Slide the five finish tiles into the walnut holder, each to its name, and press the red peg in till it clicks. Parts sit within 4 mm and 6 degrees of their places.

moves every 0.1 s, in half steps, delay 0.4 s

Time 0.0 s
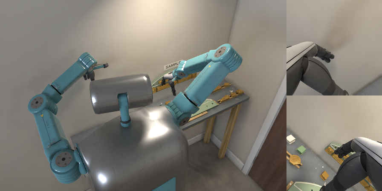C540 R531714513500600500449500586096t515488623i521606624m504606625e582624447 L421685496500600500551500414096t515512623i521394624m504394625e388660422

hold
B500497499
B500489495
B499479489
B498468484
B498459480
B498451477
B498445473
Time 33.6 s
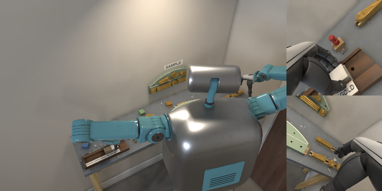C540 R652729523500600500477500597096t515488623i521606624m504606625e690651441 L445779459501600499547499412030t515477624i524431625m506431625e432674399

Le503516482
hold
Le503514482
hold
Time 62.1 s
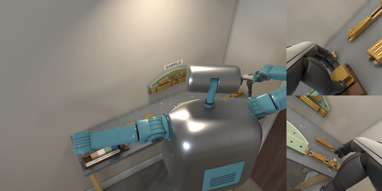C540 R652729524500600500477500597096t515488623i521606624m504606625e689651442 L456777466493599509546512412030t515477624i524432625m507432625e432688396

L495506504484500491500
L493504500492500494500t502479494i499511497m499511496
L483502493
L472502487
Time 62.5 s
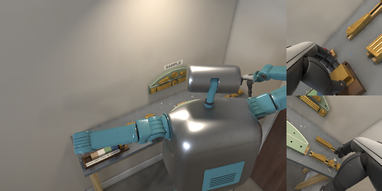C540 R652729524500600500477500597096t515488623i521606624m504606625e689651442 L456778465494600505547507412030t515477624i524432625m507432625e432688396

L466502482
L464500481t502477494
L469500482
L472500484
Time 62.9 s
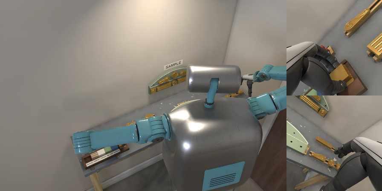C540 R652729524500600500477500597096t515488623i521606624m504606625e689651442 L454779465499600498547499412030t515478624i524432625m507432625e432687396

L478500489
L481500491
hold
L497500498
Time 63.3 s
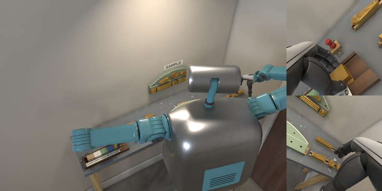C540 R652729524500600500477500597096t515488623i521606624m504606625e689651442 L447779461499600498547499412030t515478624i524432625m507432625e432681394

hold
hold
Lt501488498i499505499m500506499
Lt499500500i500501500m500501500
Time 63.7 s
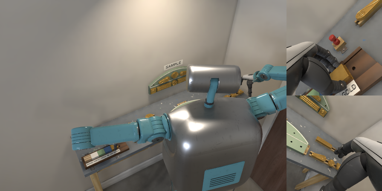C540 R652729524500600500477500597096t515488623i521606624m504606625e689651442 L444779459499600498547499411030t516478624i524432625m507432625e433678393

Lt500501500i500499500m500499500
Lt500501500i500498500m500498500
Lt500501500i500498500m500498500
Lt500502500i500498500m500498500
Li500498500
Lt500501500i500498500m500498500
L500492500t500499500
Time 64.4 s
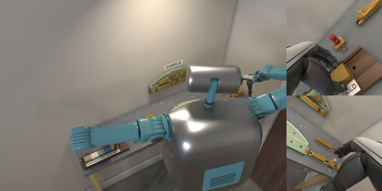C540 R652729524500600500477500597096t515488623i521606624m504606625e689651442 L444779459499600498547499412035t516480625i524430625m507430626e433678393

L499478502
L497458510500502500500e508474486
L495438524500506500500t499499500e511462485
L487444548500516500500
L477472579501526498500
L471496598502530497500
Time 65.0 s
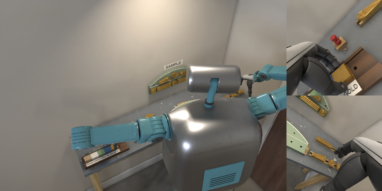C540 R652729524500600500477500597096t515488623i521606624m504606625e689651442 L443777459499600498547499412038t516481625i524427625m507428626e433676393

L473508592504530498500
L480510572503524500500
L486506549503516500500
L492504529500510500500
